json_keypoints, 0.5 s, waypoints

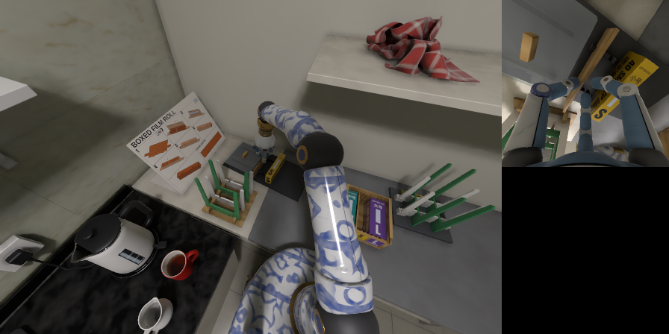R 550 349 901, 0 0 -100, -13 -99 0, 22, tips 0 -19 147, 16 10 146, -16 10 146. Base. Camera 10 181 1526, 57 25 -78, 40 -92 0
{"arm": {"points": [550.0, 348.3, 1020.8, 552.9, 369.2, 900.9, 547.4, 328.0, 900.8], "thumb": [0.0, -18.7, 146.7], "index": [16.1, 9.6, 146.3], "middle": [-16.0, 10.0, 146.1]}, "base": [0.0, 0.0, 0.000]}

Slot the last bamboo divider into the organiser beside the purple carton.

{"arm": {"points": [550.6, 348.1, 1003.3, 553.7, 368.8, 883.4, 548.2, 328.1, 883.2], "thumb": [0.0, -19.3, 146.8], "index": [15.6, 9.5, 146.2], "middle": [-16.1, 10.2, 146.4]}, "base": [0.0, 0.1, 0.000]}
